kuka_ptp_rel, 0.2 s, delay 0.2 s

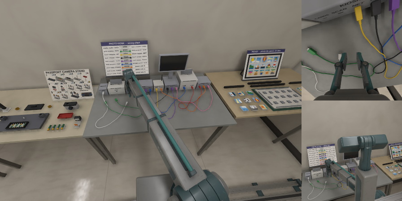R joints -19 90 154 161 -1 -88 33, 788 255 929, 3 -1 -100, -23 -97 1, 27. Torso joints 669. Base. Camera 34 162 1659, 68 -7 -73, -10 -100 0

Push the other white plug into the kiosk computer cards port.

PTP_REL {A1 -0.54, A2 -0.02, A3 0.2, A4 0.2, A5 -0.14, A6 0.05, A7 0.77}
